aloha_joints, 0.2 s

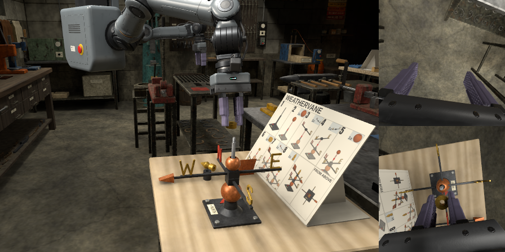R joints 48 123 -85 60 -64 20 -25, -54 -900 259, -14 -25 -96, -88 48 0, 26. L joints 85 -19 12 14 -57 -102 -131, 662 -28 295, 3 -7 -100, -42 -91 5, 94. Torso joints 482. Base. Camera -629 -1384 480, 63 71 -30, 75 -66 1
[1.489, -0.329, 0.201, 0.236, -0.997, -1.772, -2.284, 1.00, 0.834, 2.152, -1.492, 1.039, -1.122, 0.344, -0.430, 0.28, 0.482, 0.000, 0.000, 0.000]

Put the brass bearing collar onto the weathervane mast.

[1.490, -0.329, 0.201, 0.236, -0.996, -1.772, -2.285, 1.00, 0.819, 2.115, -1.512, 0.962, -1.105, 0.373, -0.457, 0.00, 0.482, 0.000, 0.000, 0.000]
